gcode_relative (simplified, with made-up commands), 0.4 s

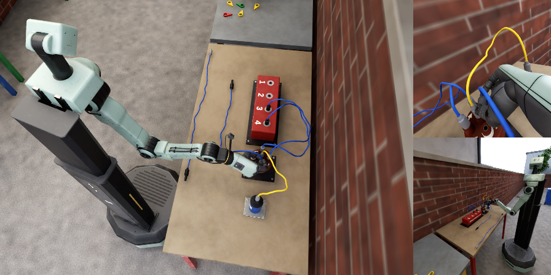R 231 -692 1013, 69 -48 -55, -55 -83 3, 0, tips 24 46 127, 25 63 129, 8 54 76, -14 52 68. Base. Camera -394 -768 2345, 42 24 -88, 41 -91 -6

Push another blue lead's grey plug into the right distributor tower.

G91 G1 X0.0 Y0.0 Z0.0 A0.0 B0.0 C0.0 S18.8
M100 (thumb) -3.9 -36.8 15.0
M100 (index) -6.5 39.1 14.7
M100 (middle) 0.0 0.2 9.9
M100 (ring) 0.1 -1.9 10.2
